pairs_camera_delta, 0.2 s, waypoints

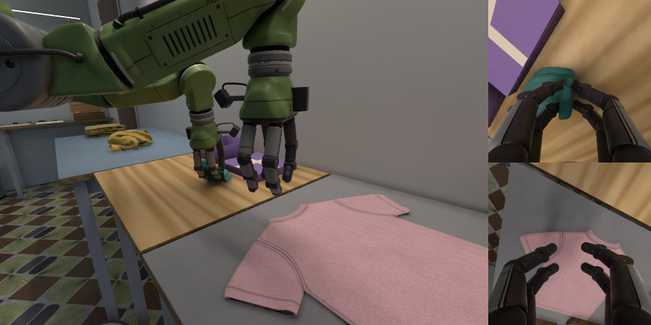R 41 25 366, 4 96 29, 44 -28 85, 36, tips 18 -26 146, 18 26 147, -18 26 146, -18 -26 146. L -87 28 655, 10 87 49, -21 50 -84, 7, tips 18 10 148, 18 -13 147, -18 -11 147, -18 12 147. Base. Camera 241, -4 -96 -28

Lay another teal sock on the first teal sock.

R: position x=+0 y=+0 z=+1 rotation rx=-0.1 ry=+0.0 rz=+0.0 grip=-1 thumb thumb_x=+0 thumb_y=+0 thumb_z=+0 index index_x=+0 index_y=-1 index_z=+0 middle middle_x=+0 middle_y=+0 middle_z=+0 ring ring_x=+0 ring_y=+0 ring_z=+0 | L: position x=-4 y=-36 z=+7 rotation rx=-11.8 ry=-12.6 rz=-2.2 grip=-7 thumb thumb_x=+0 thumb_y=-5 thumb_z=-1 index index_x=+0 index_y=+4 index_z=-1 middle middle_x=+0 middle_y=+10 middle_z=+0 ring ring_x=+0 ring_y=-8 ring_z=+0 | base forward=+0 left=-1 turn_left=+0.0
